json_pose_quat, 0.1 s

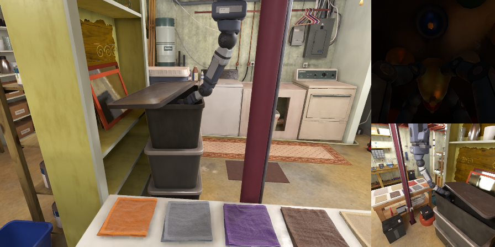R 198 331 17, 2 4 -100, 24 -97 -3, 35, tips 0 -23 147, 24 0 146, 0 28 146, -27 0 146. Base. Camera -1301 -27 677, 92 19 -35, 21 -98 0
{"arm": {"position": [0.198, 0.331, 0.017], "rotation": [0.016, -0.992, -0.122, -0.012], "gripper": 0.035, "thumb": [0.000, -0.023, 0.147], "index": [0.024, 0.000, 0.146], "middle": [0.000, 0.028, 0.146], "ring": [-0.027, 0.000, 0.146]}, "base": [0.000, 0.000, 0.000]}

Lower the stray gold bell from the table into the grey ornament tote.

{"arm": {"position": [0.199, 0.331, 0.018], "rotation": [0.015, -0.992, -0.122, -0.012], "gripper": 0.020, "thumb": [-0.001, -0.008, 0.140], "index": [0.003, 0.000, 0.136], "middle": [-0.001, 0.004, 0.135], "ring": [-0.004, 0.000, 0.134]}}
